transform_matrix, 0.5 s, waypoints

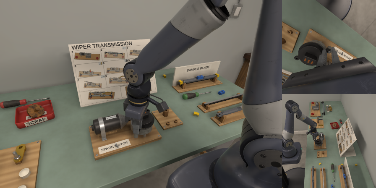R 338 188 946, 0 0 -100, -75 66 0, 17. Base. Camera -22 348 1359, 75 -35 -56, -40 -92 4
matrix: -0.656 -0.755 -0.001 0.338 -0.755 0.656 -0.004 0.188 0.004 -0.002 -1.000 0.946; gripper: 0.017
base: 0.000 0.000 0.000

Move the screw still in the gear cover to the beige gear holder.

matrix: -0.655 -0.755 -0.004 0.337 -0.755 0.655 -0.001 0.188 0.003 0.002 -1.000 0.945; gripper: 0.000
